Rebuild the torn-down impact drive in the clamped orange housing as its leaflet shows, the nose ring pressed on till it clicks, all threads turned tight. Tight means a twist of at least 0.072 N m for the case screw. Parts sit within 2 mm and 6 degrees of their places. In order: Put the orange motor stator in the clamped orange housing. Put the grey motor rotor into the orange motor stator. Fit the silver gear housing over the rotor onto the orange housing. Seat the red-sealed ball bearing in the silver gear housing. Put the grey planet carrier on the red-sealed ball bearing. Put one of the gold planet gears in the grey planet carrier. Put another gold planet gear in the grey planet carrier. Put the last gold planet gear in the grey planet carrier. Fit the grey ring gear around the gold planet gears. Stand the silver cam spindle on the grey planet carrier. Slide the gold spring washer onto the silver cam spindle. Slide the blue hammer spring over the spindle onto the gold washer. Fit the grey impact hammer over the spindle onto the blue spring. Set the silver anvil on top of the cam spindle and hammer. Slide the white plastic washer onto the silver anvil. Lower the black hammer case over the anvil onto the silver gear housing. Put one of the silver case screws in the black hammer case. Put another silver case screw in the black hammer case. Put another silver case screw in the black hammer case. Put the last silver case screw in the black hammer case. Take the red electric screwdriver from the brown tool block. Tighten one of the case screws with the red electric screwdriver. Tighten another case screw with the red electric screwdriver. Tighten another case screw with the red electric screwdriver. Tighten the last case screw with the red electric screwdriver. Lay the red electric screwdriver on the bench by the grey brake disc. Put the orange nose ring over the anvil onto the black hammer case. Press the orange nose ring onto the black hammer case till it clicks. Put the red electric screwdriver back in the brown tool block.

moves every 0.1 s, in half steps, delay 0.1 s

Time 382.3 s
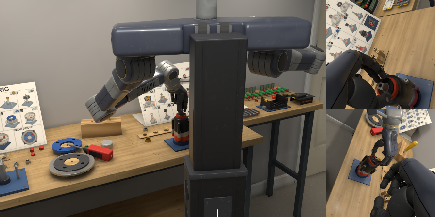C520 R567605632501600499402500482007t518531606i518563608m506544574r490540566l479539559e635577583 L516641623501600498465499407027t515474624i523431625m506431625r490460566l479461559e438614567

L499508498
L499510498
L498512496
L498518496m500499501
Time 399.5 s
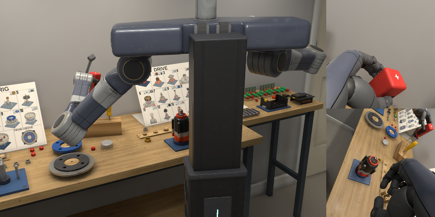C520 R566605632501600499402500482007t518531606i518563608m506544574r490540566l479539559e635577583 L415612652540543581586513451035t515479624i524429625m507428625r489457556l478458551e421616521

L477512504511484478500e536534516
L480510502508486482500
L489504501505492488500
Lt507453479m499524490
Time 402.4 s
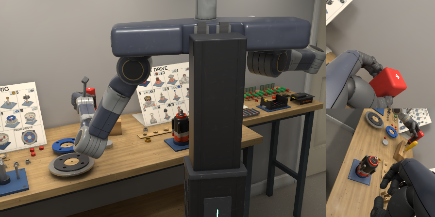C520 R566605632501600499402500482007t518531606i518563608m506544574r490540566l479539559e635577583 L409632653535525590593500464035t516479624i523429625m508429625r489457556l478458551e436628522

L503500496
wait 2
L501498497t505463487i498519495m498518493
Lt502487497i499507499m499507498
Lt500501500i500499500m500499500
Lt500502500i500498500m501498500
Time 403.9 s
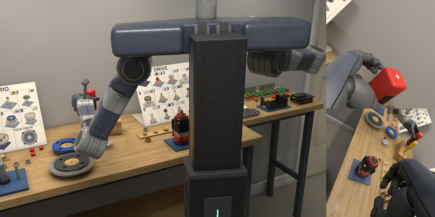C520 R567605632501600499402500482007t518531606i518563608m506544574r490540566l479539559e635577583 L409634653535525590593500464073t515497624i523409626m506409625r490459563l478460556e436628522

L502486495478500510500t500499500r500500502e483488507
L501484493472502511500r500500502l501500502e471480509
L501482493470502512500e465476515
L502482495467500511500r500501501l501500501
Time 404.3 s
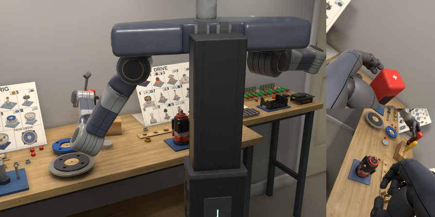C520 R567605632501600499402500482007t518531606i518563608m506544574r490540566l479539559e635577583 L409632652533542584593500463072t515497624i523409626m506409625r490459565l478461558e433626523

L503482496466500512500
L504484498467502514500l500500501
L503486501468500513500
L502488504468500513500
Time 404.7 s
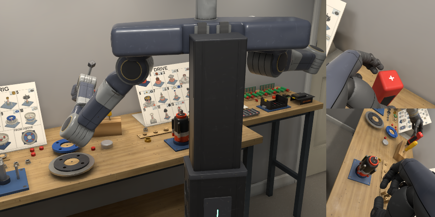C520 R567605632501600499402500482007t518531606i518563608m506544574r490540566l479539559e635577583 L410629651528565571593500463072t515497624i523409626m506409625r490460566l478461559e424619528

L503490505468500513500e460446547
L503490505467500514500
L503490505466500512500
L505492504467500511500
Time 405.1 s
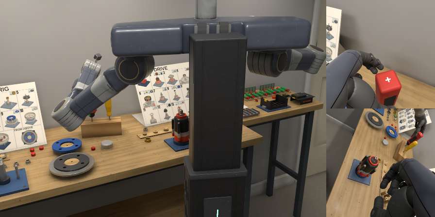C520 R566605632501600499402500482007t518531606i518563608m506544574r490540566l479539559e635577583 L410628652521583552593500463072t515497624i523409626m506409625r490460566l478461560e416609538

L505492504468500513500
L503494505468502513500
L503496505468502513500
L503498505467500514500
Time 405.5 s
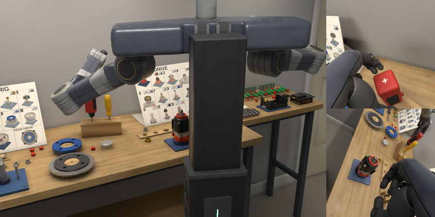C520 R567605632501600499402500482007t518531606i518563608m506544574r490540566l479539559e635577583 L410627653512595530593500463072t515497624i523409626m506409625r490460566l478461560e414599550

L505498504467500514500e509454561
L505500504468500513500
L503500505468500513500
L503500505468500513500
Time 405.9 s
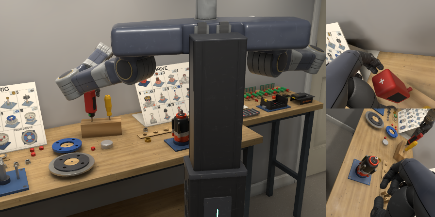C520 R567605632501600499402500482007t518531606i518563608m506544574r490540566l479539559e636577583 L410628653502600505593500463072t515497624i523409626m506409625r490460566l478461560e415590562

L505502504468500513500
L505504504468500513500
L503502505468500513500
L503502505470500512500
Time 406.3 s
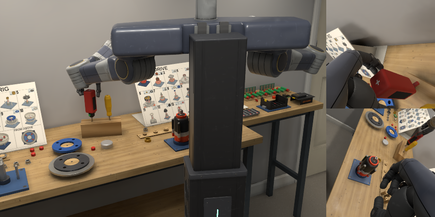C520 R567605632501600499402500482007t518531606i518563608m506544574r490540566l479539559e636577583 L411629654493598481593500463072t515497624i523409626m506409625r490460566l478461560e422583574

L504502503474500510500
L503500501483500507500
hold
hold
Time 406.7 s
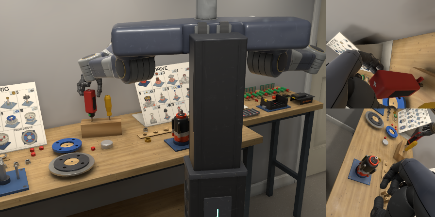C520 R567605632501600499402500482007t518531606i518563608m506544574r490540566l479539559e636577583 L411629655487593465593500463072t515497624i523409626m506409625r490460566l478461560e431580583

hold
hold
hold
L498502496
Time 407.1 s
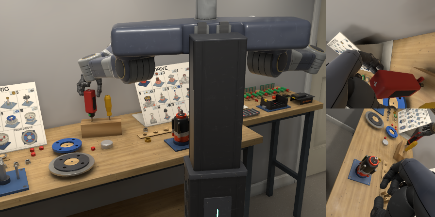C520 R567605632501600499402500482007t518531606i518563608m506544574r490540566l479539559e636577583 L411629654486593465593500463072t515497624i523409626m506409625r490460566l478461560e431580584

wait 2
L501498497
hold
Lt500496500i500502500m500504500
L501496502500498500500t500495500i500503500m500505500
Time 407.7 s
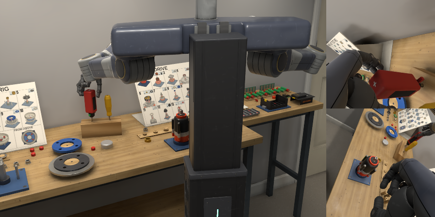C520 R567605632501600499402500482007t518531606i518563608m506544574r490540566l479539559e636577583 L411629654486593465593500463072t515497624i523409626m506409625r490460566l478461560e431580583

L503494505500496500500t500495500i500503500m500505500
Lt500495500i500503500m500505500
Lt500495500i500504500m500505500
L501498497t500496500m500505500
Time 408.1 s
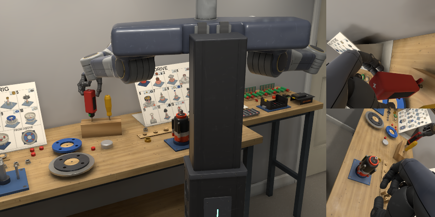C520 R567605632501600499402500482007t518531606i518563608m506544574r490540566l479539559e636577583 L411629655487593465594500465060t515490624i523413626m506416625r490460566l478461560e433579585

Lt500496500i500504500m500505500
Lt500496500i500504500m500505500
Lt500496500i500504500m500505500
Lt500496500i500504500m500505500
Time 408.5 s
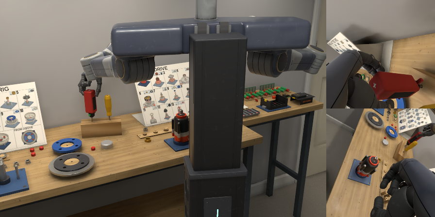C520 R567605632501600499402500482007t518531606i518563608m506544574r490540566l479539559e636577583 L411628656487593465594500465049t515485624i523418626m506423625r490460566l478461560e433579585

Lt500496500i500505500m501500500
Lt500496500i500505500m500499500
Lt500496500i500506500
Lt500496500i500506500
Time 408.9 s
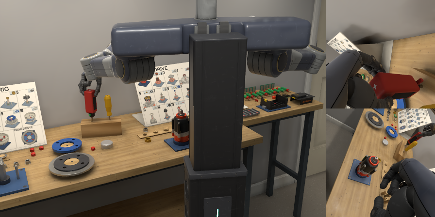C520 R567605632501600499402500482007t518531606i518563608m506544574r490540566l479539559e636577583 L411628656487593465594500465041t515481624i523424626m506424625r490460566l478461560e433579585

Lt500499500i500502500m500501500
L501498497500506500500t500492499i500505499m500505499r500500499l501500499
L501498497500512500500t501484497i499508498m500508498r500500497l501500497e488496491
L500500496500522500500t501480495i499510497m500509497
L502498495502530499500i499510498r500500497l501500497
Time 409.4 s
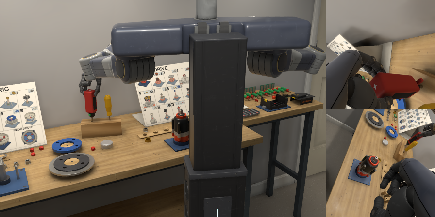C520 R567605632501600499402500482007t518531606i518563608m506544574r490540566l479539559e636577583 L411629656485593465592500461037t515479624i524426626m506426625r490460565l479461558e431579584

L502498495502534499500t502480495i499512498m500509498r500500497
L503498496500536500500l500500498
L503498496500536500500r500500497l500500498
L503498496500536500500
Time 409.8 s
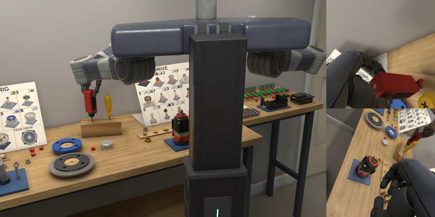C520 R567605632501600499402500482007t518531606i518563608m506544574r490540566l479539559e636577583 L411629655478593470579500439036t515478624i524427626m507426625r490460561l479460555e424580577

L503498496500536500500r500499497l500499498
L502498495502536499500e474502466
L502498495502536499500
L502498495500536500500r500499498l500499498
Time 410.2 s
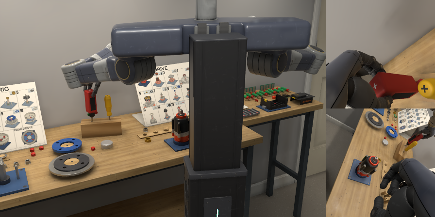C520 R567605632501600499402500482007t518531606i518563608m506544574r490540566l479539559e636577583 L411628655470593478559500419036t515478624i524427626m507426625r490460558l478460553e418582569

L503498496500536500500
L503498496502536499500e480502468
L502498495502536499500r500498499
L500498496500536500500
